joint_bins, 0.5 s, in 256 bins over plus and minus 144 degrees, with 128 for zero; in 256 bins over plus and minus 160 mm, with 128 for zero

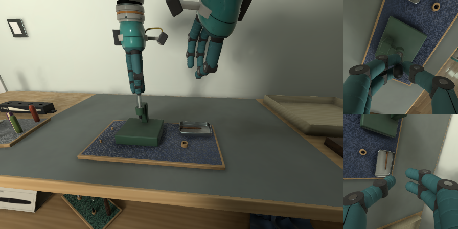R joints 78 32 -47 103 48 -93 53, 545 3 1016, 53 20 -82, 77 27 57, 14, tips 0 -17 146, 12 15 147, -12 15 146. L joints 89 44 -64 73 -94 94 -108, 565 154 958, 0 0 -100, -91 -42 0, 2, tips 0 10 145, 12 -8 147, -12 -10 147. Torso joints 473. Base. Head 8 25. Camera 199 13 1058, 90 13 -42, 14 -99 0

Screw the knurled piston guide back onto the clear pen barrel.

128 128 128 128 128 128 128 30 128 128 128 128 128 128 128 128 128 128 129 127 128 129 127 84 0 128 128 128 128 128 128 128 128 128 128 128 128 128 128 128
